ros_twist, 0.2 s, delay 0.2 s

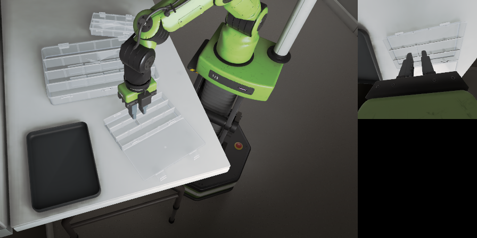R 436 -161 73, 0 0 -100, -89 47 0, 24. Camera 893 104 802, -55 -16 -82, -43 89 12

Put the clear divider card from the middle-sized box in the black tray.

twist: {linear: {x: 0.002, y: 0.005, z: -0.064}, angular: {x: 0.00, y: 0.00, z: 0.00}}
gripper: {position: 0.024}
